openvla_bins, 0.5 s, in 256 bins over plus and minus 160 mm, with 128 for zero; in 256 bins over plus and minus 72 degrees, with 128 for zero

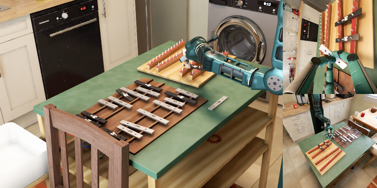R 193 -162 1669, -24 12 96, 9 99 -10, 11, tips 0 10 143, 14 8 152, -14 8 152. Base. Camera 802, -5 -87 -48

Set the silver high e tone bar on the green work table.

191 132 135 102 182 171 0 128 128 128 128 128 128 128 128 128 128 128 128
